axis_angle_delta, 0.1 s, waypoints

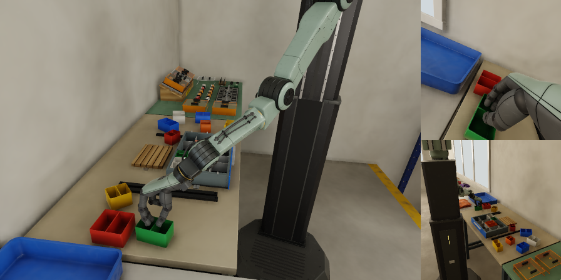R 674 -385 70, 21 -2 -98, 7 -100 3, 12, tips 20 40 149, 31 71 150, 8 72 149, -13 49 79. Base. Camera 1214 -26 653, -85 -30 -43, -35 94 4

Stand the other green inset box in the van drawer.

position: 0.0 0.0 -1.5; rotation: -0.07 -0.21 -0.98 0.6; gripper: 1.2; thumb: -0.1 -0.1 0.0; index: 0.0 0.1 -0.1; middle: 0.0 0.0 0.0; ring: 0.0 0.0 -0.1
base: 0.0 0.0 0.0
